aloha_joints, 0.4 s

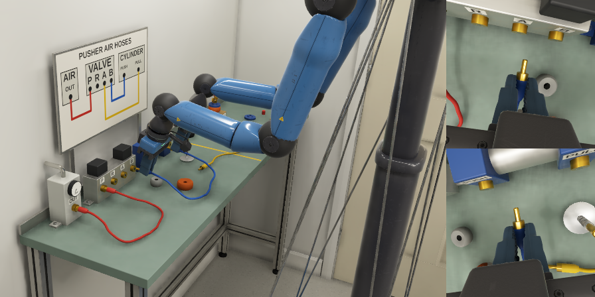R joints -24 14 83 3 -76 26, 555 8 76, 31 19 -93, -1 -98 -20, 12. L joints -1 8 92 4 -81 1, 555 194 77, 32 -7 -95, -1 -100 7, 12. Torso joints 820. Base. Camera -187 1403 775, 35 -84 -40, -91 -41 6
[-0.014, 0.135, 1.610, 0.067, -1.421, 0.021, 0.13, -0.420, 0.247, 1.449, 0.048, -1.325, 0.455, 0.13, 0.820, 0.000, 0.000, 0.000]

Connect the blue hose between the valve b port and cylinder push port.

[-0.091, 0.197, 1.472, 0.056, -1.350, 0.096, 0.00, -0.477, 0.346, 1.246, 0.027, -1.218, 0.511, 0.00, 0.820, 0.000, 0.000, 0.000]
